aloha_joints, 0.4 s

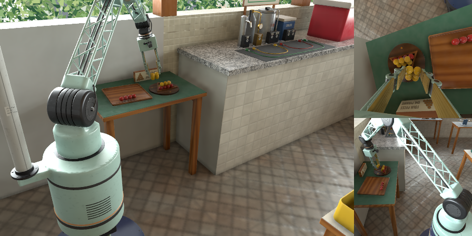R joints 43 49 77 -15 51 -12, 670 -699 871, -9 -19 -98, 36 91 -21, 55. Torso joints 22. Base. Camera -972 214 1539, 72 -49 -48, -55 -84 3
[0.759, 0.852, 1.352, -0.258, 0.890, -0.218, 0.32, 0.022, 0.000, 0.000, 0.000]

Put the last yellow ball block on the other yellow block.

[0.814, 0.955, 1.122, -0.175, 1.134, -0.609, 0.26, 0.022, 0.000, 0.000, 0.000]
